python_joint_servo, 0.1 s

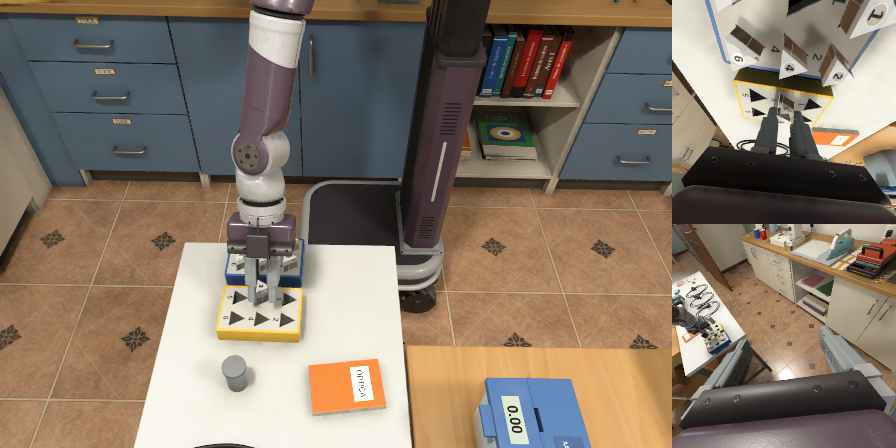R joints -25 -8 66 90 -51 -37 -152, 439 104 390, 47 74 -49, 84 -54 -1, 94. L joints 67 65 40 50 87 -9 -69, 233 686 59, 2 44 -90, -100 4 0, 20. Torso joints 859. Camera 132 1166 755, -1 -67 -75, -100 -1 2
right.servo_j([-0.433, -0.136, 1.158, 1.577, -0.894, -0.652, -2.647])
right.gripper.move(0.094)
left.servo_j([1.170, 1.143, 0.695, 0.879, 1.522, -0.157, -1.197])
left.gripper.move(0.020)
torso.move(0.859)

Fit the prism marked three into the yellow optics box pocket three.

left.servo_j([1.170, 1.163, 0.692, 0.861, 1.518, -0.157, -1.194])
left.gripper.move(0.010)
